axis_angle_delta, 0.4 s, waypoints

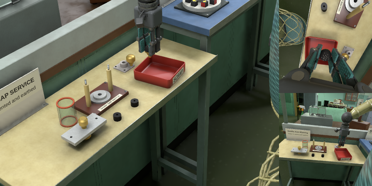R 617 -79 130, 0 1 -100, 97 -23 0, 31. Base. Camera 11 1174 918, 38 -72 -58, -90 -43 -6

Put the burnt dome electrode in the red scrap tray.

position: -1.8 -3.0 -3.3; rotation: -0.81 -0.15 0.56 0.4; gripper: 0.0
base: 0.1 0.0 0.0
